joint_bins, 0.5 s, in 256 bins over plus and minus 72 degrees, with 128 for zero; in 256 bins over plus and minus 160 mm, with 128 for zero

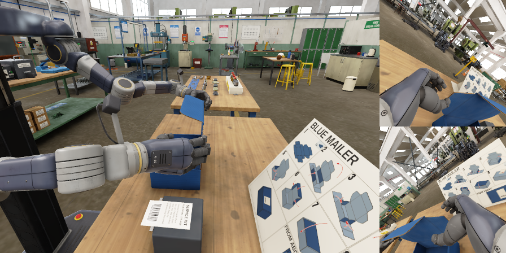R joints 43 41 -33 70 87 -57 18, 647 -211 1043, 20 95 -24, 98 -21 0, 70, tips 15 4 124, 21 89 126, 4 89 125, -13 90 122, -27 92 108. L joints -5 60 76 53 21 -86 -15, 683 221 999, 20 -95 -24, -98 -21 0, 25, tips 15 -27 124, 21 -67 125, 4 -67 125, -12 -68 122, -28 -70 109. Torso joints 600. Base. Camera 684 -624 1262, -6 91 -41, 100 7 0

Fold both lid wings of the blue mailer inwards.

119 133 134 103 138 130 107 186 128 128 128 128 128 128 128 128 128 128 128 128 128 128 128 128 128 128 128 128 128 128 66 128 128 128 128 128 128 128 128 128 128 128 128 128 128 128 128 128 128 128
